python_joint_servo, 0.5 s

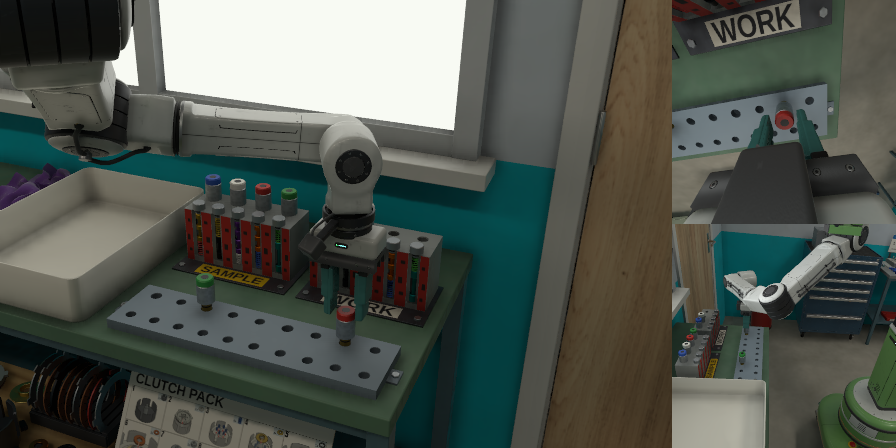R joints -44 59 103 102 -57 -85 -63, 700 -116 879, 0 0 -100, -1 -100 0, 36. Torso joints 549. Base. Camera -131 -412 1434, 84 32 -44, 36 -93 2
arm.servo_j([-0.762, 1.033, 1.801, 1.776, -0.996, -1.481, -1.094])
arm.gripper.move(0.036)
torso.move(0.549)
base.move(0.000, 0.000, 0.000)

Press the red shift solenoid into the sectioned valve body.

arm.servo_j([-0.760, 1.026, 1.820, 1.756, -0.988, -1.456, -1.091])
arm.gripper.move(0.016)
torso.move(0.548)
